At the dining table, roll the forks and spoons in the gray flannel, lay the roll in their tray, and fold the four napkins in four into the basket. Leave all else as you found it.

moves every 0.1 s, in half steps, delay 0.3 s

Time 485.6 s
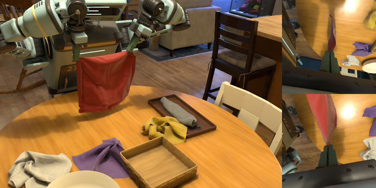C528 R439607515488597521549525417002e374584498 L491606546456589492541512409002e554585612

hold
R500502500
hold
hold
hold
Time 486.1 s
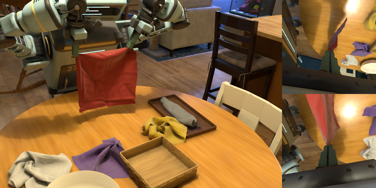C528 R438604515487597522549526417002e374580501 L491604546456589492543513411002e552583612

hold
hold
hold
hold
hold
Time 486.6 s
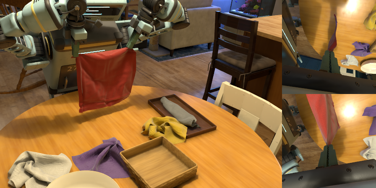C528 R438604515487597522549526417002e374580501 L491604546456589492543513411002e552583612

hold
hold
hold
hold
hold
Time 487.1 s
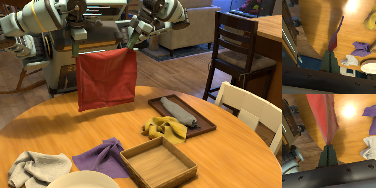C528 R438604515487597522549526417002e374580500 L491604546456589492543513411002e552583612

hold
hold
hold
hold
R490502514502500501500 L492504514505498504500
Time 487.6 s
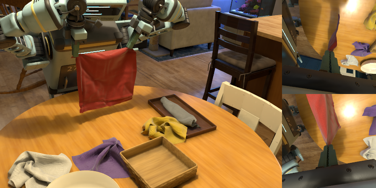C528 R438604515487597522549526417002e374580500 L491604546456589492543513411002e552583612

R479504530505500504500 L483508531509498505500
R470512541509500505500 L474516542514500508500
R467520545510500507500 L471526546520500512500
R474532532512500508500e479514494 L478538533521500512500
R487544515511500505500 L491548518518500511500
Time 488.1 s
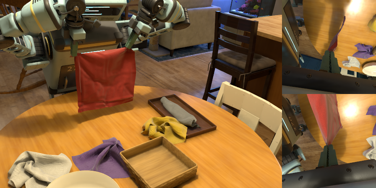C528 R436604519486596524549528417002e372580500 L489605550454589496543518412002e553583613

R502552494 L503554497
R512556480 L512556480
R517552467498500499500 L517552467499500498500
R521548460495500496500 L521548460495500496500
R524544457495500496500e510516493 L525544455493500496500e499514487
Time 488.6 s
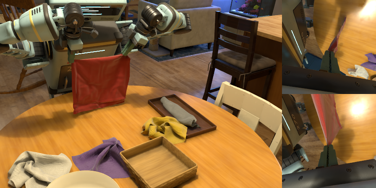C528 R432615523482593532547537420002e368585498 L485617555446584507541533415002e556590613

R527540456495500496500 L527540454495500496500e498510485
R527538454495500496500 L527540454495500496500
R526540453493500496500 L526540453493500496500
R526542453493500496500 L525542455493500496500
R528542454493500496500 L525540455493500496500
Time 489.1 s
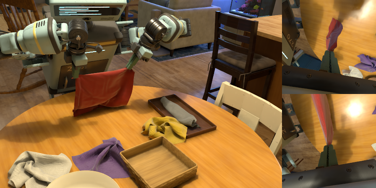C528 R438627513484595528548532419002e371591495 L492629544449586504541529414002e556595609

R527540454493500496500 L527540454493500496500
R527540454491500495500 L527540454493500496500
R528538454491500495500e515512498 L526540453493498496500
R527538454493500496500e519508499 L526536451493498496500
R526534451491500495500 L528536452491500495500
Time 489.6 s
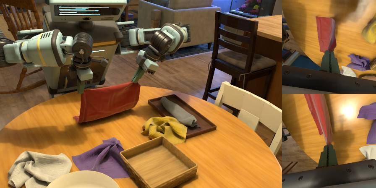C528 R445638500487597522549526417002e375597494 L499640532452588499542522412002e556600603

R528534452491500495500 L529534450489500495500e491512479
R528534452489500495500 L529534450489500495500e489506478
R528532452490500493500 L528530452490500493500e489508478
R524526457491500493500 L524526457491500495500
R521522462493500496500 L520522464493500496500
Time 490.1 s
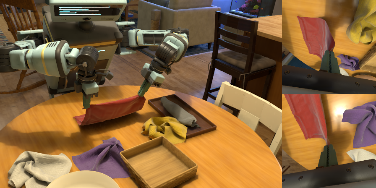C528 R453648488491598515550518415002e381601493 L506650519455589492543514411002e554605598

R516516471495500496500 L516516471495498496500
R512510480495500496500 L510510478495498496500
R505504489 L505506489
R503502497
hold
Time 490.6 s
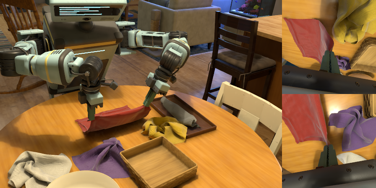C528 R458655478495600509551510414002e386604493 L512656509459590486544506410002e551608592

hold
hold
hold
R493498509498500499500 L495496511498500499500
R488496520496500499500 L487492523497500497500
R484496527495500496500 L480490534495500496500
